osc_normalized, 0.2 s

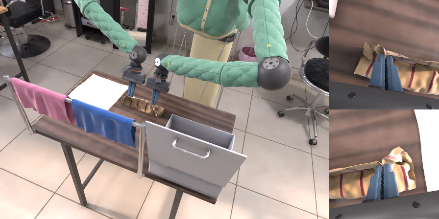R 636 -57 838, 38 12 -92, 29 -96 -1, 2. L 601 69 838, 39 10 -91, 27 -96 1, 2. Camera 1330 587 1653, -62 -38 -69, -60 80 10

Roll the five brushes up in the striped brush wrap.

[-0.071, -0.025, -0.017, 0.036, -0.156, -0.004, 0.93, -0.071, -0.021, -0.014, 0.055, -0.145, 0.005, 0.93]
